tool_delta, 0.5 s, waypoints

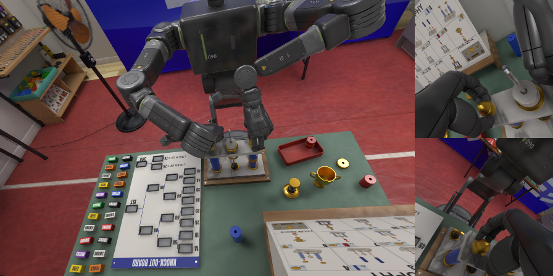R -93 573 381, 1 100 0, 10 0 99, 20, tips 15 28 124, 24 64 126, 6 63 125, -10 42 56, -22 42 51. L 56 574 382, -1 100 0, -23 0 97, 21, tips 14 -29 125, 24 -65 125, 6 -64 125, -10 -43 56, -22 -42 51. Base. Camera 1641, -15 80 59, 98 18 0

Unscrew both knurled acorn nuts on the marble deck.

R501500499500501469485t501516495i498490497m500493497r500500501l500500500 L500500499501499468485t503480494i499509497m500510496r500500500l501501501 B500500500
